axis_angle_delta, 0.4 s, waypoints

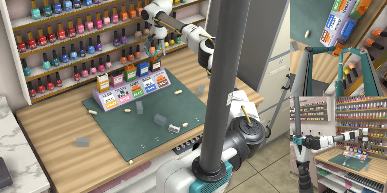R 760 -429 131, 5 1 -100, 99 -9 5, 13, tips 0 -16 195, 4 11 194, -3 11 194. Base. Camera -329 477 1192, 58 -45 -68, -59 -81 4

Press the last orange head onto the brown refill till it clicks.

position: 0.2 -0.1 0.0; rotation: 0.08 1.00 0.03 0.6; gripper: 4.5; thumb: 0.0 3.5 -1.4; index: -3.4 -2.8 -2.2; middle: 3.2 -2.8 -2.2
base: 0.0 0.0 0.0
